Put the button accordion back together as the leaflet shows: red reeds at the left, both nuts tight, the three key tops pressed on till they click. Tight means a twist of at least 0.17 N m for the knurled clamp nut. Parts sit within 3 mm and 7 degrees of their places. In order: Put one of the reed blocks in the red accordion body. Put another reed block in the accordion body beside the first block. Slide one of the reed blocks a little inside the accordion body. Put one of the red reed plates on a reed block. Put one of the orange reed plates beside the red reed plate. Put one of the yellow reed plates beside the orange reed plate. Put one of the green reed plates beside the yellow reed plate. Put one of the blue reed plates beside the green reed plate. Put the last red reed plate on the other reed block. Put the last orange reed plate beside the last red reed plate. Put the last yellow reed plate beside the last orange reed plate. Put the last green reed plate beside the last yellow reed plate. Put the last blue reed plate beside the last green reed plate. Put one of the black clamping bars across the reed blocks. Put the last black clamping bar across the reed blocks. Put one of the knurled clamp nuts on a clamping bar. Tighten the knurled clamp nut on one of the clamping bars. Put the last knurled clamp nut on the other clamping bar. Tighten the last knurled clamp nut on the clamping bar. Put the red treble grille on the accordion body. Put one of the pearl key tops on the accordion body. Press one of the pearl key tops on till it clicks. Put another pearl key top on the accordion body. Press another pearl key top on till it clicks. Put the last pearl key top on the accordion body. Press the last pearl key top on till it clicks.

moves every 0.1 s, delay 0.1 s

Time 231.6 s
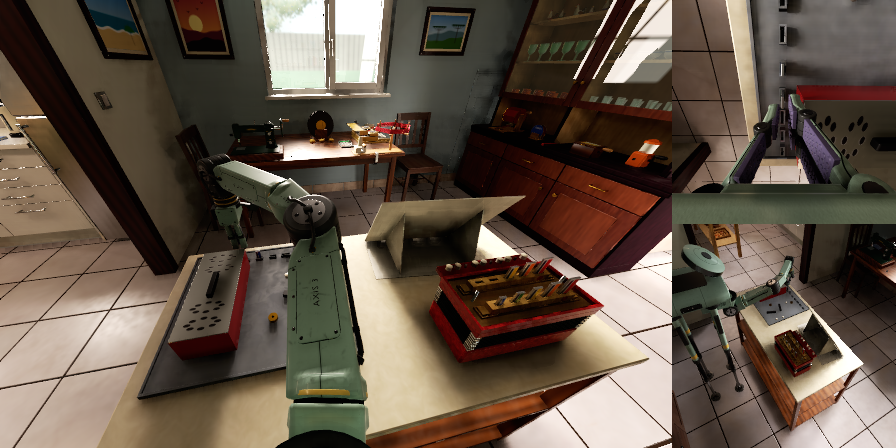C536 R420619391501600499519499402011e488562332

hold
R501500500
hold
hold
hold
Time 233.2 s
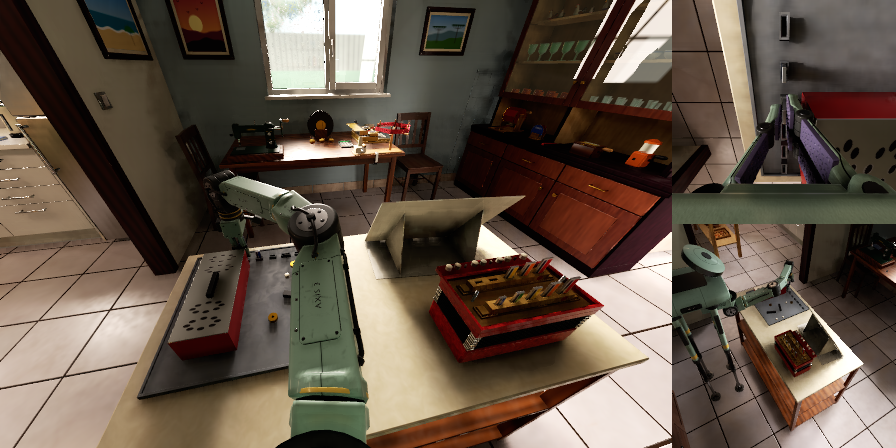C536 R420630391500600500519500402004e490567333

hold
hold
hold
hold
hold
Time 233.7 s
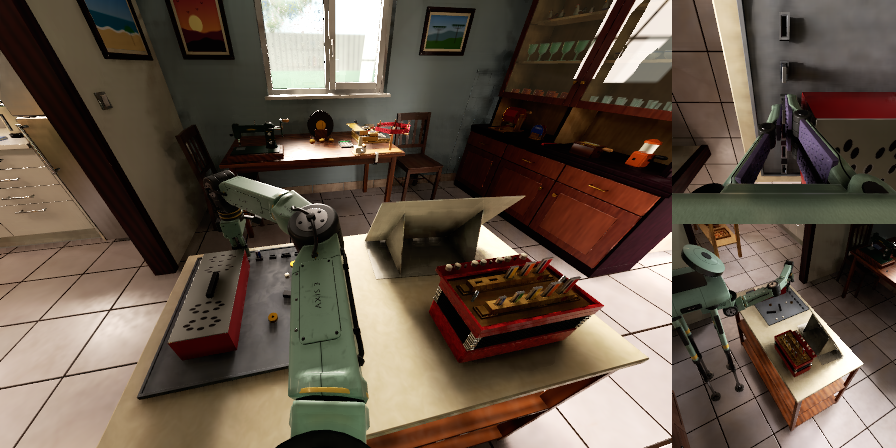C536 R420630391500600500519500402003e489567333

hold
R500492500
R500483500
R501471499
R503463499
R512457497
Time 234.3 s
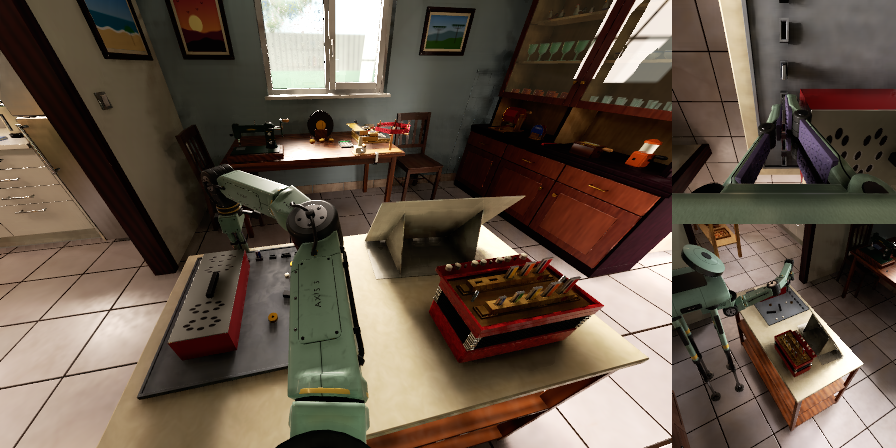C536 R420623391500600500519500402003e489564333

R524457493
R540466488
R553479484
R559489482
R561491482
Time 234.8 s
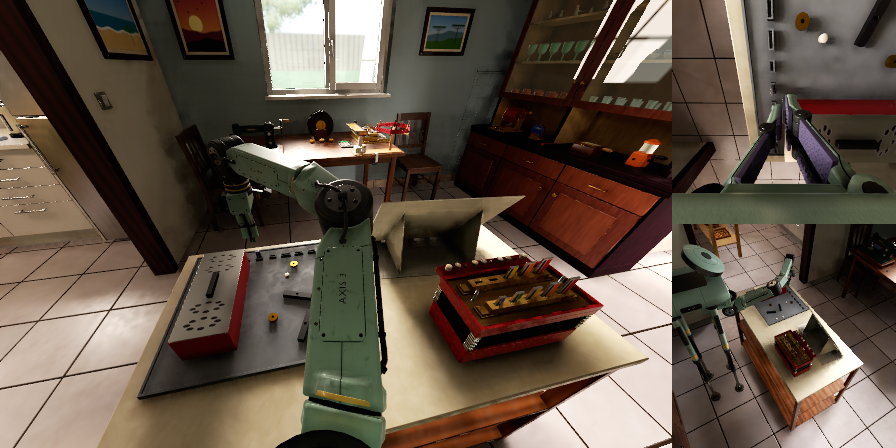C535 R436604386500600501519501402003e506552329

R562492481e559494480
R560493481
R563494481
R562493481
R562492481
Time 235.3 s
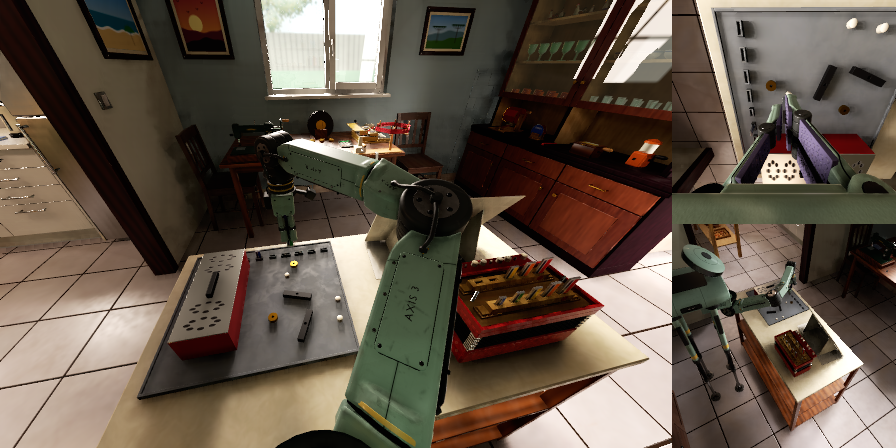C536 R468600376500600501519501402003e537548317

R561492482
R561493482
R561493482e537503463
R561493482e534504462
R561493481e531504461
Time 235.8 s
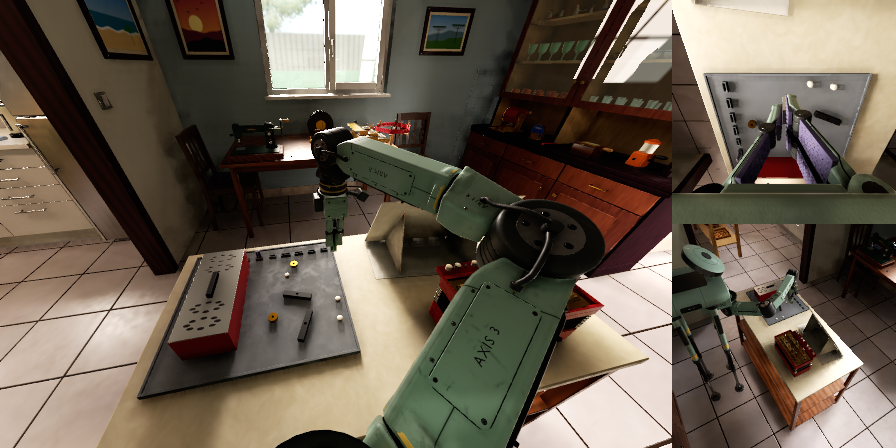C535 R500596366500600500519500402003e559547298

R560493481e527504461
R561493482e524505461
R561493482e521506462
R562492481
R562492481
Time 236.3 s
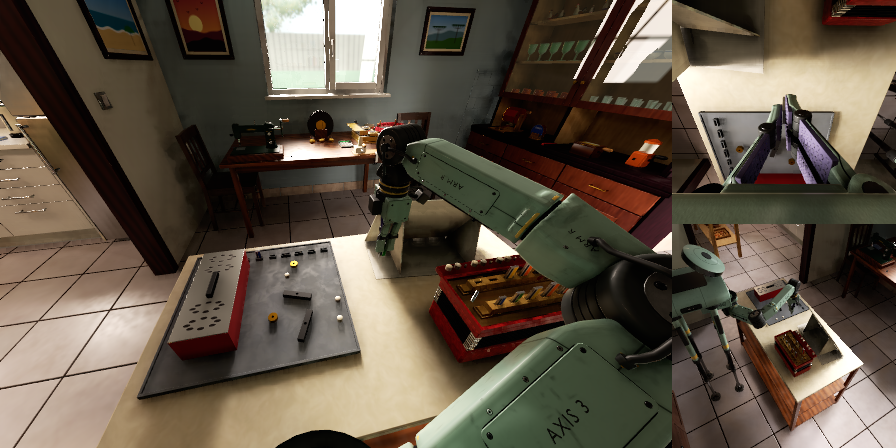C536 R532592356500600500519500402003e573549277

R561492482
R560493482
R560493482500501499500
R562492481
R559493482
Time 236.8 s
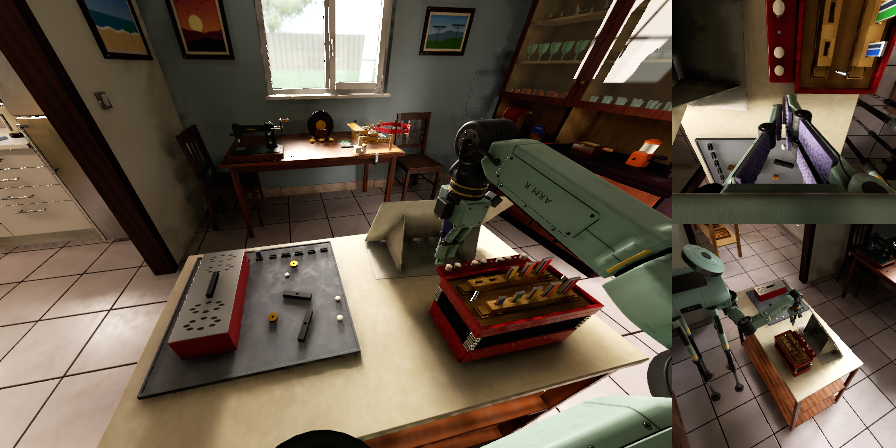C536 R565588346500600500518500402003e579551260

R553498484
R545504487
R528510492
R515514496
R506510499e501502497
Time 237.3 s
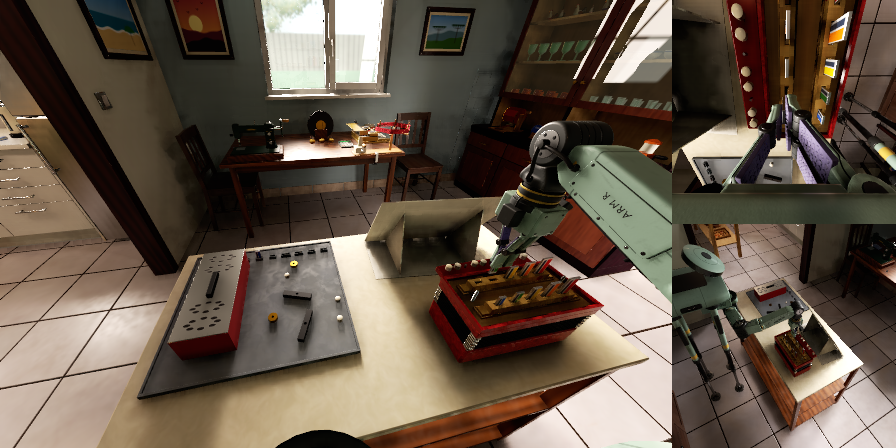C535 R590588338500600500518500402003e581554252

Re499497498
hold
hold
hold
hold
hold
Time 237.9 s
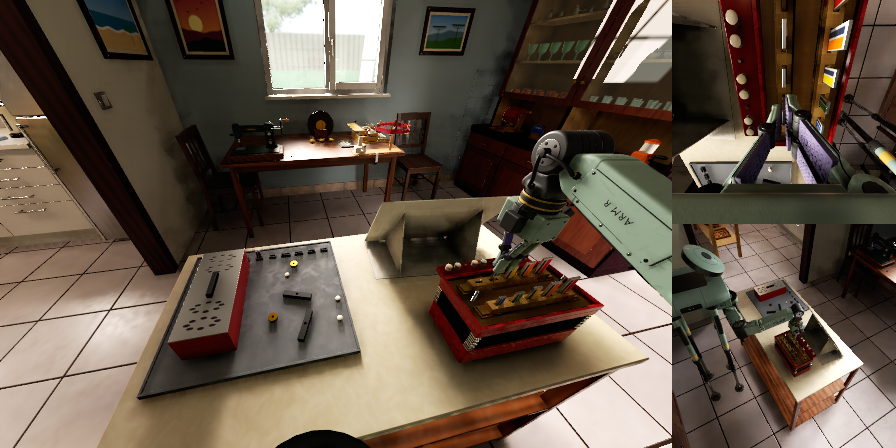C535 R591590338500600500518500402003e581554251

R500501500
R500504500
R500506499
R500506499
R499506500
R499506500
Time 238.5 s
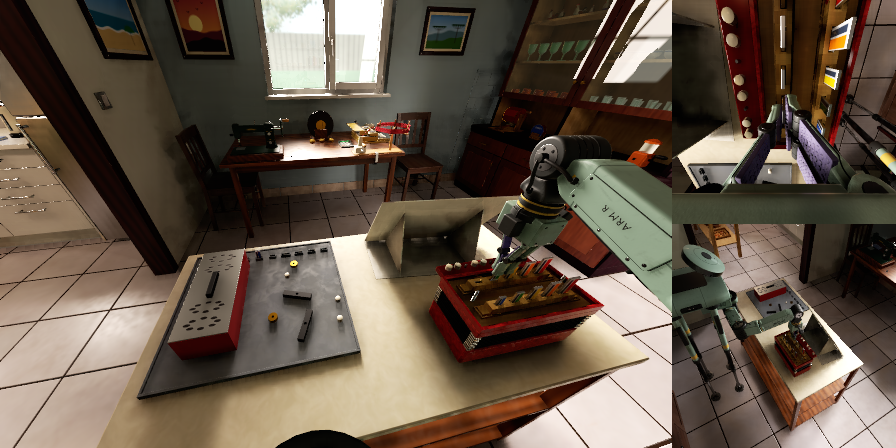C535 R591592337500600500518500402003e581555251

R500506500
R500506500
R500506500
R500506500
R500504500
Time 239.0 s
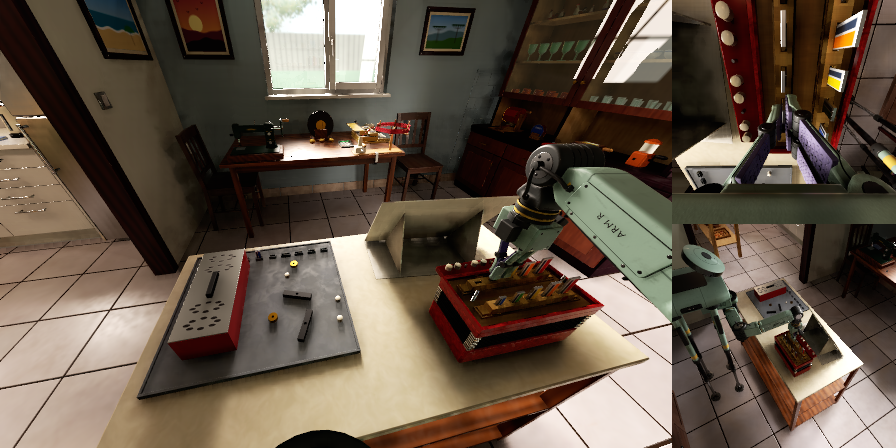C536 R591596337500600500518500402003e582556250

R500502500
hold
hold
R500500500500500500514
R500500500500500500506
hold
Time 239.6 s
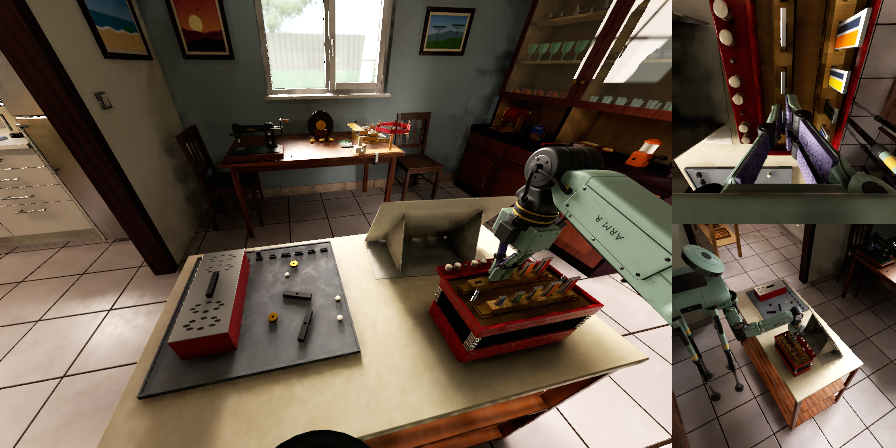C535 R591597337500600500518500402006e582557250

hold
hold
hold
R499485500
R496471502500500500505
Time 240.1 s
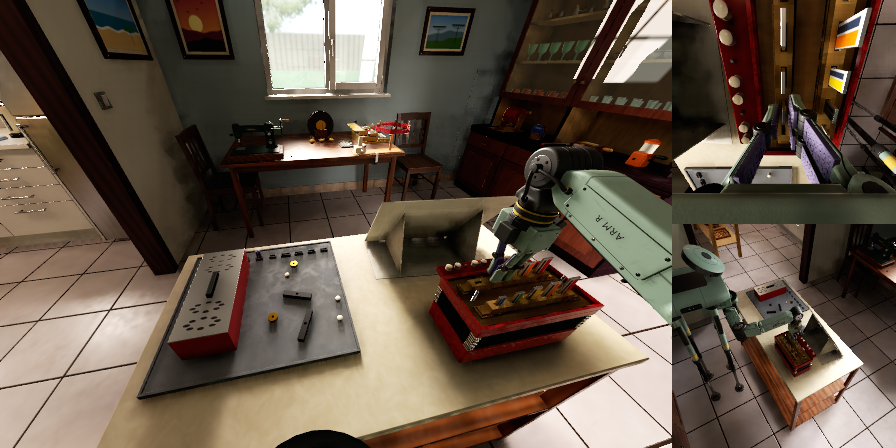C536 R591596337500600500518500402012e582557250

R481472507
R465482512
R451495517500500500497
R442502521
R438507521
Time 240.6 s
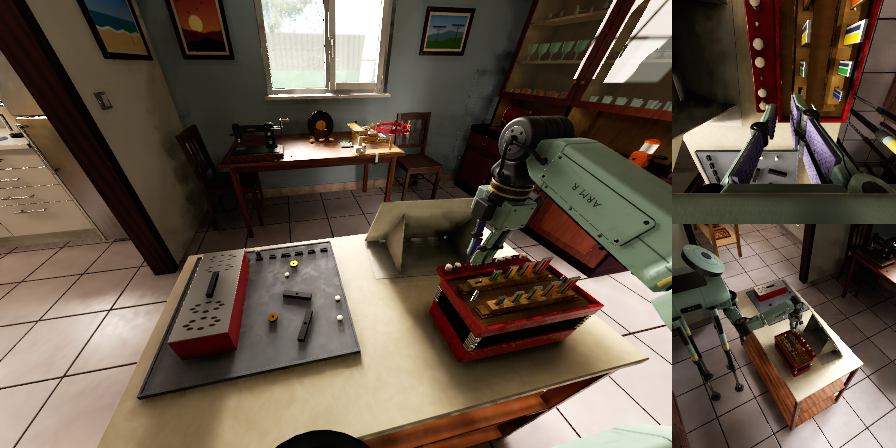C535 R575586343501600500518500402016e579550255

R439508520
R439507521
R439507521
R439507521500499501500e487499537
R439508521
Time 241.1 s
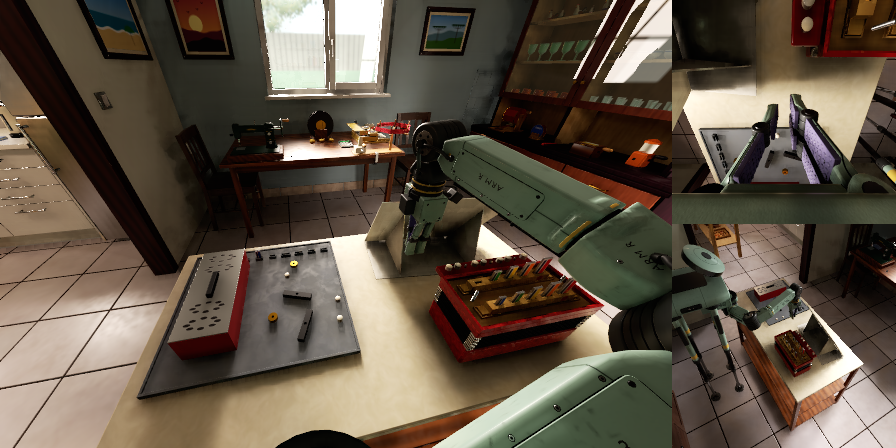C536 R542590354501600500518500402014e575547270

R437508522
R438508521
R440508521
R441510520
R439512521
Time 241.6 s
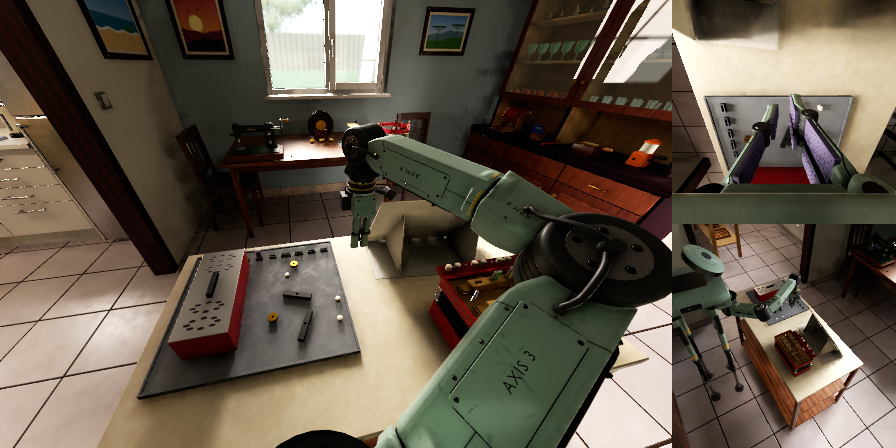C535 R510595366500600500519499402014e564545291

R440513521
R440514521e464507538
R440515521e460510538
R440515521
R440514521
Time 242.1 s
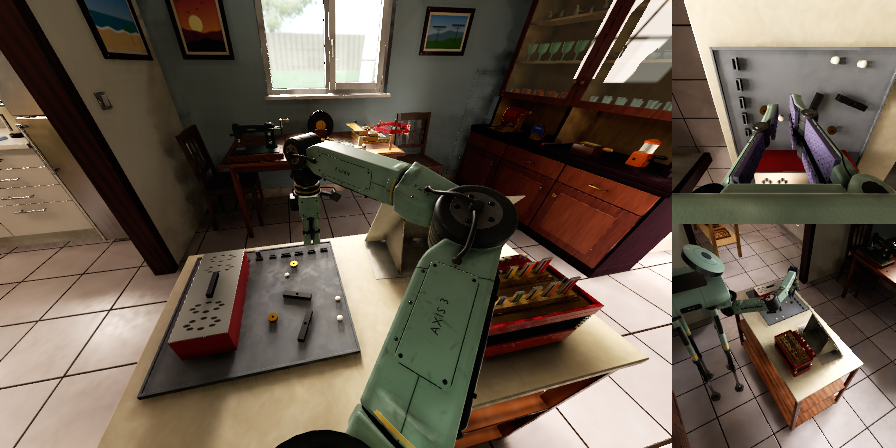C536 R478602377500600499519499402014e544547312

R440514521
R440515521
R440516521
R442516521
R449521518
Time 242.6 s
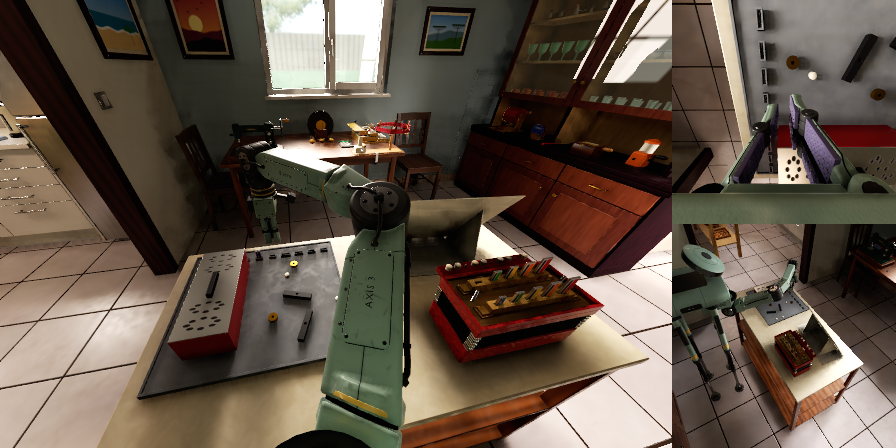C536 R446610388500600499519499402014e517553327

R461525515
R477525510
R489520505
R498512502
hold
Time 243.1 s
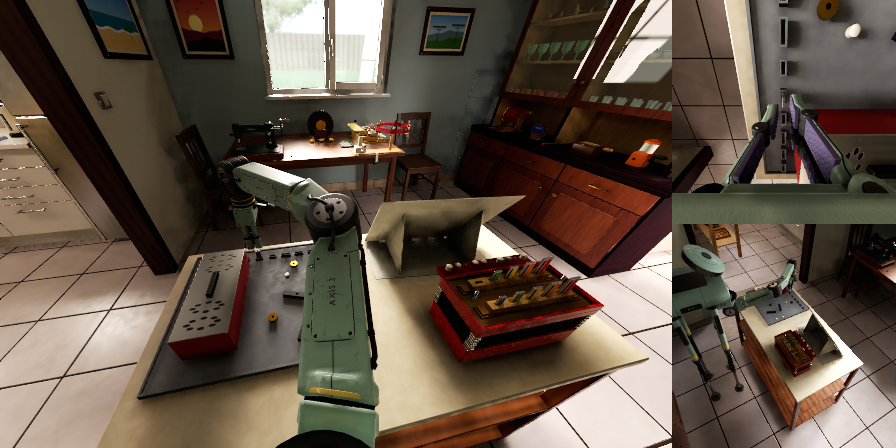C536 R431621393500600500519500402014e498561332

hold
R501500501500499500500
hold
R500500500
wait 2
R500511500
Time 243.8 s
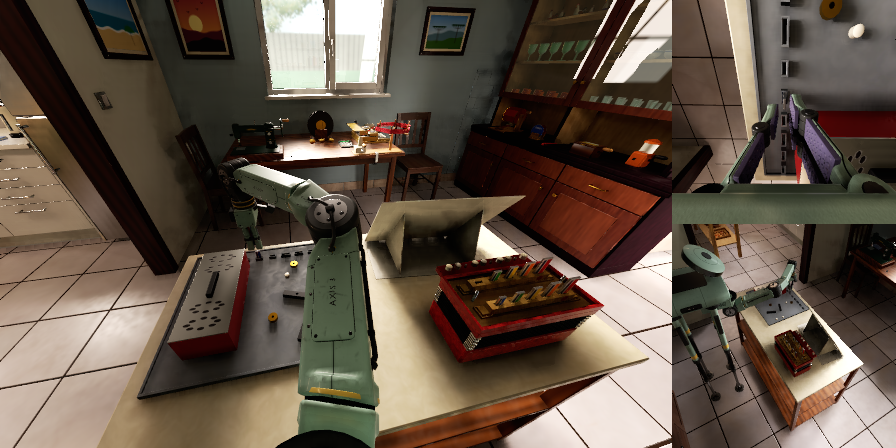C535 R431621393500600500520500402014e498562333

R500523499
R500526500500501500500
R500519500
R500510500
hold
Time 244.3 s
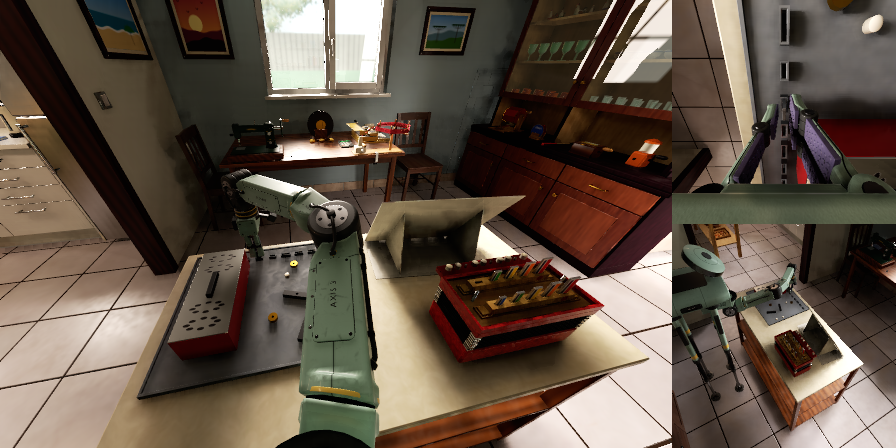C536 R431630393500600500519500402014e499566333

hold
R500500500500500500486
hold
hold
hold
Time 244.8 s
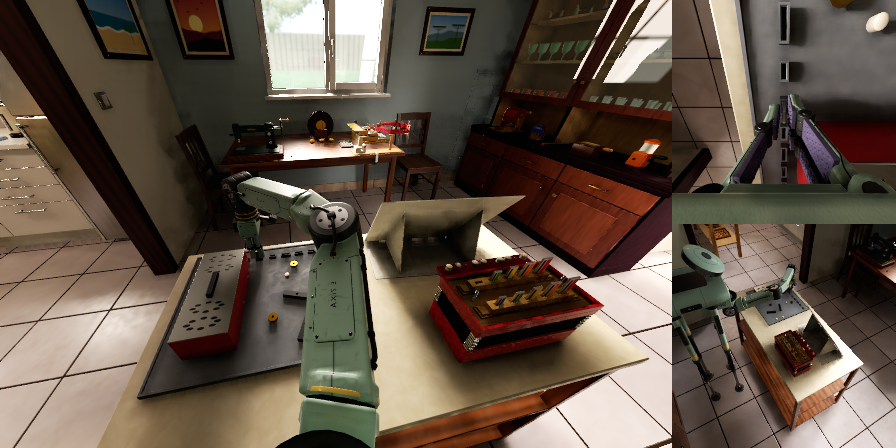C536 R431631393500600500519500402006e499566333

hold
hold
hold
hold
hold
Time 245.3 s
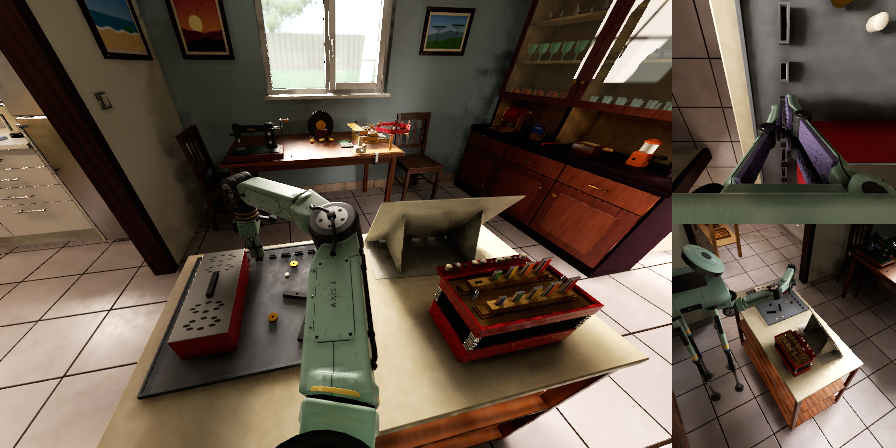C536 R431631393500600500519500402003e499566333

hold
R501482500
R504465498
R515454494
R529457489
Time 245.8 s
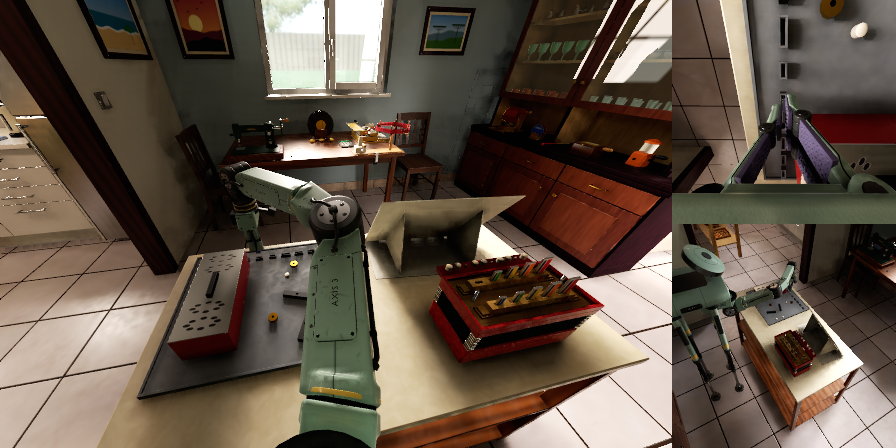C535 R432622392500600500519500402003e499562333

R545466484
R557478479
R561486478
R562487477e559491475
R562487477
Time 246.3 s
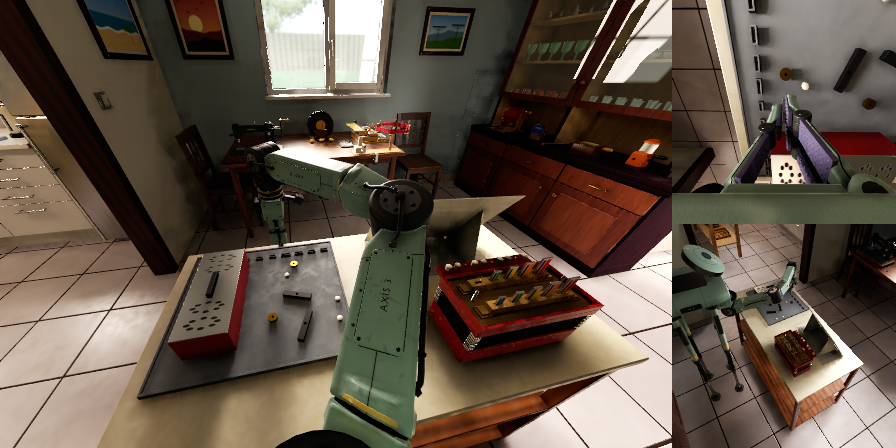C536 R458607383500600501519501402003e524551324

R563488477e553496469
R563488477e551506469
R562488477e547509468
R562488477
R563488476
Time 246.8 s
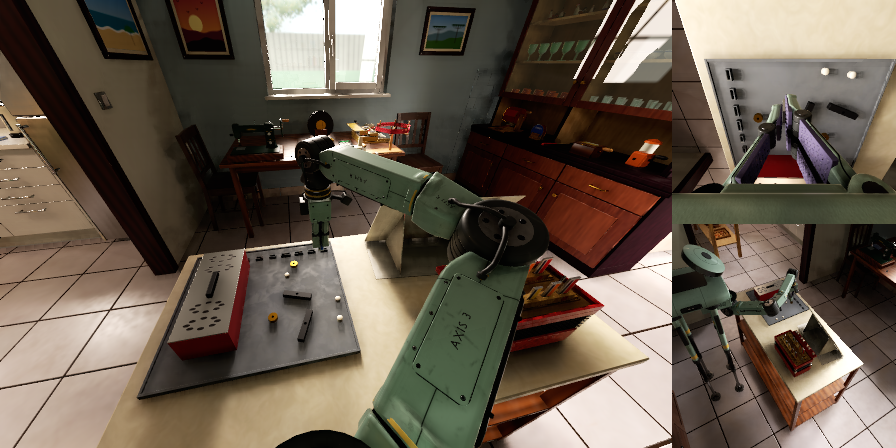C536 R491601370500600501519501402003e552551308

R563489476
R564490477
R563491477
R562491477499501500500
R562491477e519498456
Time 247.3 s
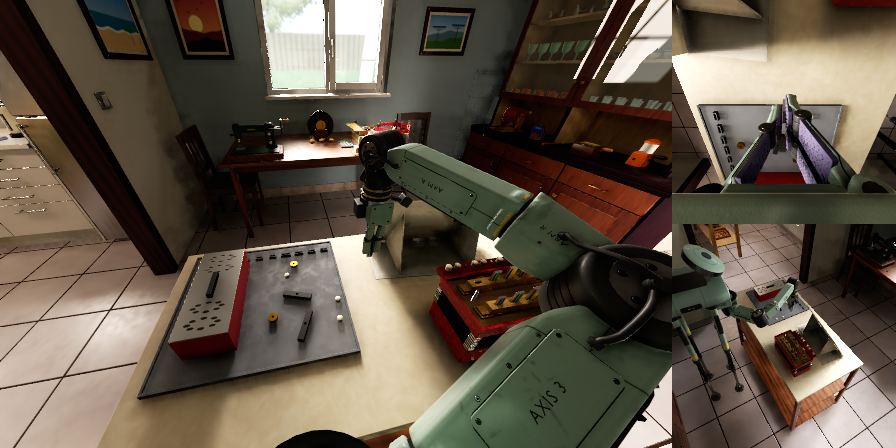C535 R524595358500600501519501402003e570550285

R563491477e517501457
R562491477
R563491477
R564491477
R562492477
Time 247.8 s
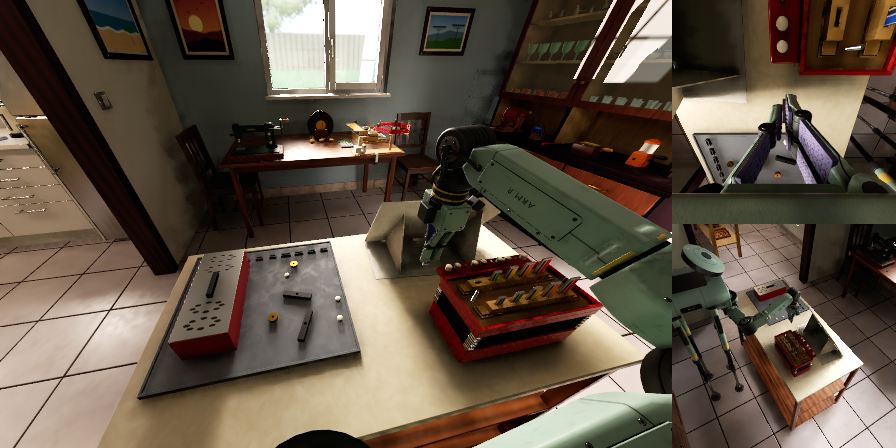C536 R557590345500600500518500402003e579552262

R555496479
R547501482
R532509489e502502485
R519514494e501501490
R506509498
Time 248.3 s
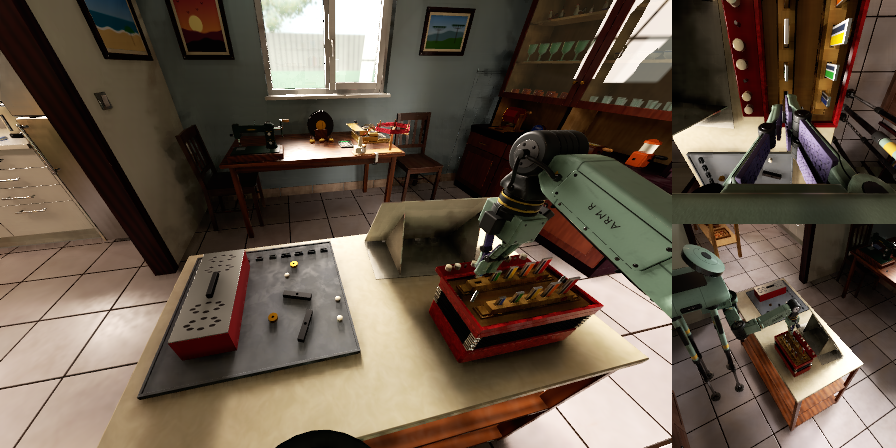C535 R581591336499600500518500402003e581554250

R501504499
hold
hold
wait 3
R500501500
R501503501
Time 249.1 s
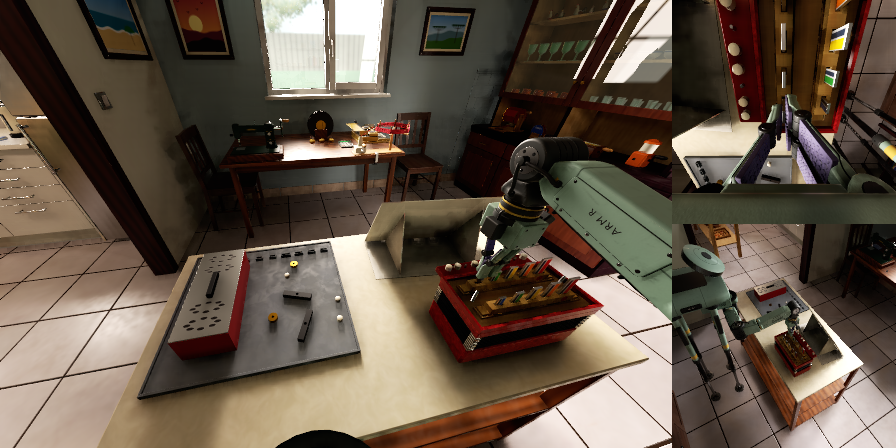C535 R582592336500600500518500402003e582554248

R501505501
R500506500
R499506500
R500506500
R501507500
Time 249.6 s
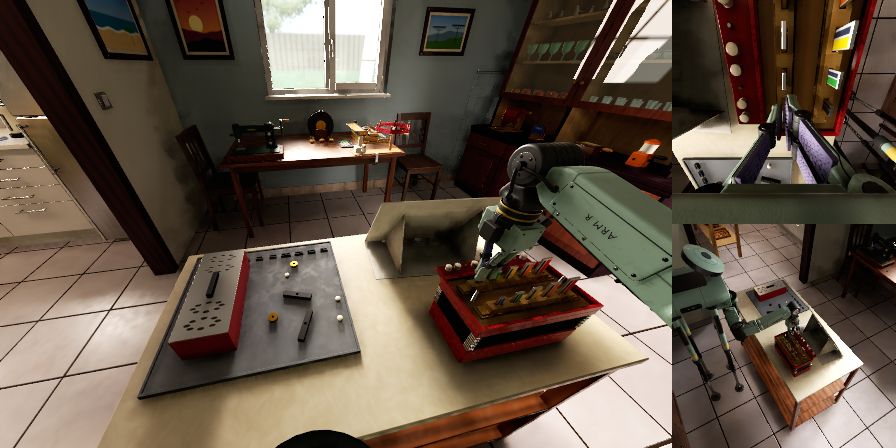C535 R582595336500600500518500402003e582555248

R501507500
R500505500
R500506500
R500505500
hold
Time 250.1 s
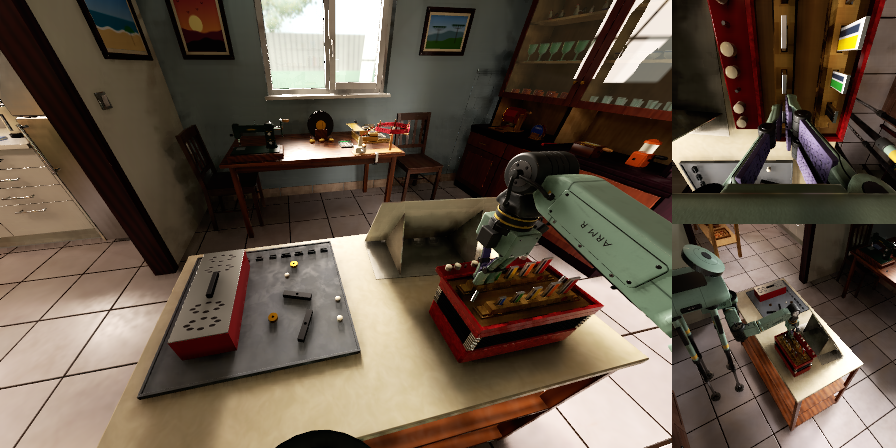C536 R582598336500600500518500402003e582557248

hold
R500500500500500500514
R500500500500500500506
hold
hold
hold
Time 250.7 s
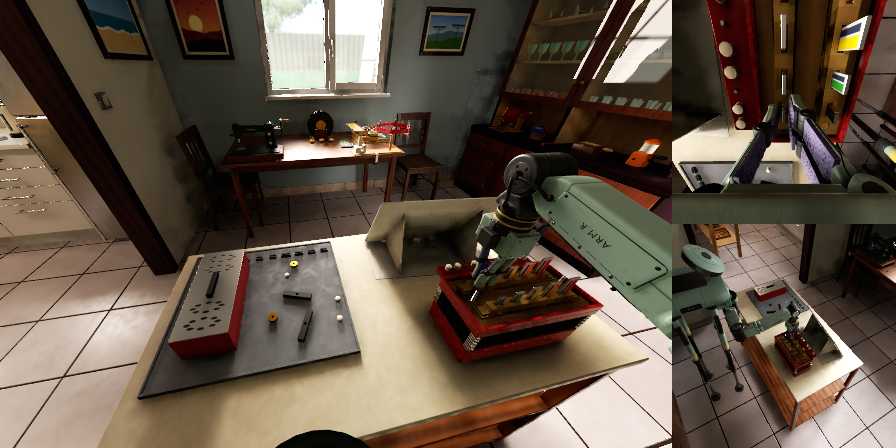C536 R582599336500600500518500402012e582557248

hold
hold
R499483500
R495469500500499500514
R480475499500496500500
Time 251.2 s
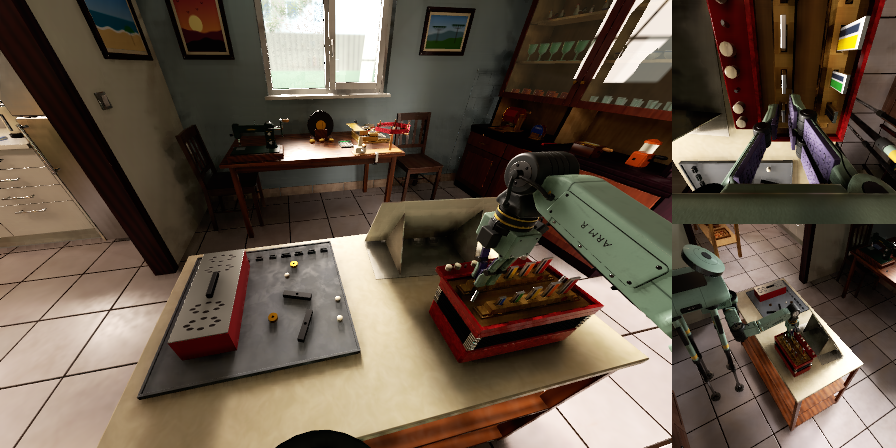C536 R582596336500600500518500402012e582556248

R464492498500492500500
R450508497500487500500
R440517497500483500500
R436522496500479501500
R436522497499477501500e503513517
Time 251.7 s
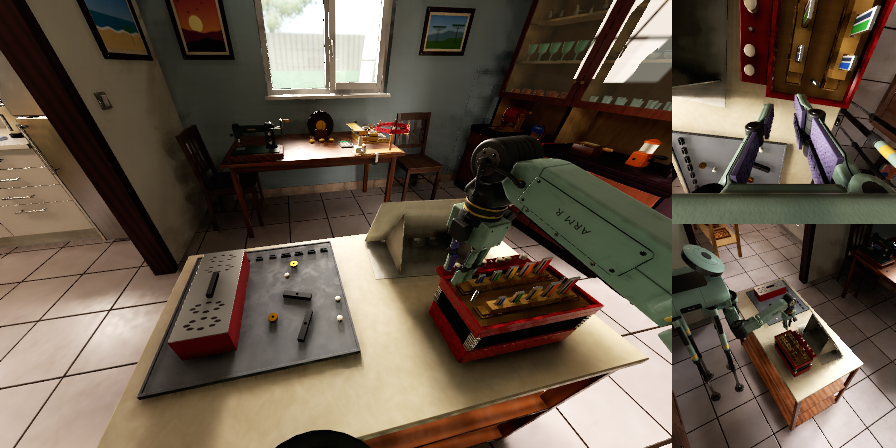C535 R561593335501600500535500406026e581553249

R435523497499474501500
R436523497500474501500
R436523496500473501500
R437522496500473501500
R436523497500474501500
